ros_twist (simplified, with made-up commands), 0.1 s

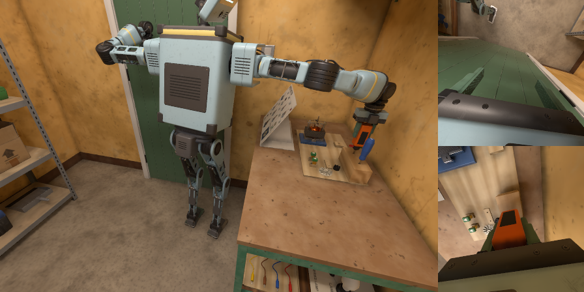R 84 -787 177, 0 0 -100, 21 -98 0, 42. L 191 515 368, 1 0 -100, -26 96 0, 110. Base. Camera -931 -560 602, 77 37 -52, 45 -90 1

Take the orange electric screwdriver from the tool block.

right_twist: {linear: {x: 0.000, y: 0.000, z: 0.000}, angular: {x: 0.00, y: 0.00, z: 0.00}}
right_gripper: {position: 0.032}
left_twist: {linear: {x: 0.000, y: 0.000, z: 0.000}, angular: {x: 0.00, y: 0.00, z: 0.00}}
left_gripper: {position: 0.110}
cmd_vel: {linear: {x: 0.000, y: 0.000}, angular: {z: 0.00}}
